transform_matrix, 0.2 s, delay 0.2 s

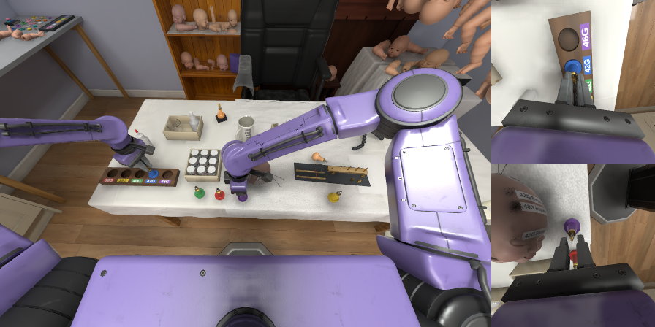R 355 19 92, 0 0 -100, -100 1 0, 18. L 455 398 90, 0 0 -100, -93 36 0, 10. Base. Head 0 58. Camera 118 -1 652, 53 0 -85, 0 -100 0
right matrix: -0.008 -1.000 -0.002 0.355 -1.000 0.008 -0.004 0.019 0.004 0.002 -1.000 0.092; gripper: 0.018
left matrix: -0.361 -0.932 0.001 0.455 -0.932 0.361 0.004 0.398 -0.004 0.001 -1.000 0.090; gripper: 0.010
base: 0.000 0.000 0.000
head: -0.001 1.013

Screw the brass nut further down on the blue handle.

right matrix: -0.007 -1.000 -0.003 0.356 -1.000 0.007 -0.006 0.017 0.006 0.003 -1.000 0.119
left matrix: -0.984 -0.178 -0.001 0.455 -0.178 0.984 0.004 0.398 0.000 0.004 -1.000 0.084; gripper: 0.000
head: -0.002 1.011
